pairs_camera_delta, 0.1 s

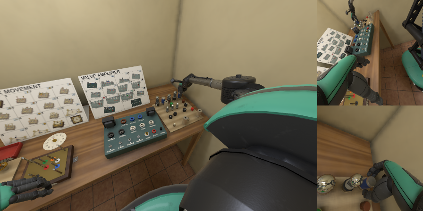R 180 -96 887, -3 73 68, 6 -68 73, 38, tips 15 20 124, 24 74 125, 7 74 125, -10 40 66, -22 39 60. L -384 298 299, -1 73 68, -62 53 -58, 96, tips 15 12 123, 21 -106 124, 4 -106 125, -13 -107 122, -28 -104 102. Base. Head -37 42. Camera 589, 1 -73 -68

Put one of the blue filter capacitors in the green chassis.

R: position x=+0 y=+0 z=+0 rotation rx=+0.1 ry=+0.0 rz=+0.0 grip=-3 thumb thumb_x=+0 thumb_y=+3 thumb_z=+0 index index_x=+0 index_y=-2 index_z=+0 middle middle_x=+0 middle_y=-3 middle_z=+0 ring ring_x=+0 ring_y=+0 ring_z=+1 little little_x=+0 little_y=+0 little_z=+0 | L: position x=+0 y=+0 z=+0
